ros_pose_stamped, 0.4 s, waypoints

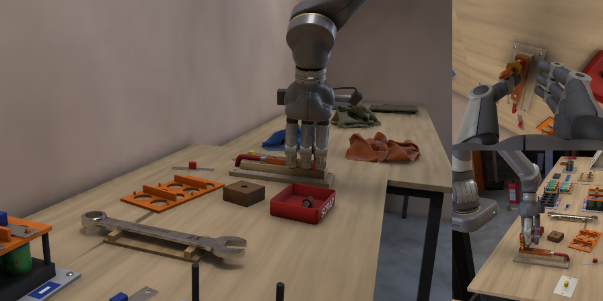R 470 -113 71, 10 -33 -94, -29 90 -34, 30, tips 0 -26 175, 30 28 178, 0 27 178, -30 27 178. Camera 159 736 286, 51 -83 -23, -85 -53 1
pose: {position: {x: 0.4704, y: -0.1129, z: 0.0706}, orientation: {x: -0.151, y: 0.973, z: -0.171, w: 0.026}}
gripper: {position: 0.0297}
thumb: {thumb_x: 0.0000, thumb_y: -0.0256, thumb_z: 0.1746}
index: {index_x: 0.0303, index_y: 0.0276, index_z: 0.1781}
middle: {middle_x: 0.0000, middle_y: 0.0274, middle_z: 0.1780}
ring: {ring_x: -0.0303, ring_y: 0.0270, ring_z: 0.1782}

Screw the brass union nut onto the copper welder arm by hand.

pose: {position: {x: 0.4452, y: -0.1345, z: 0.0745}, orientation: {x: -0.148, y: 0.985, z: -0.087, w: 0.014}}
gripper: {position: 0.0362}
thumb: {thumb_x: 0.0000, thumb_y: -0.0318, thumb_z: 0.1762}
index: {index_x: 0.0303, index_y: 0.0277, index_z: 0.1781}
middle: {middle_x: 0.0000, middle_y: 0.0272, middle_z: 0.1787}
ring: {ring_x: -0.0303, ring_y: 0.0273, ring_z: 0.1783}
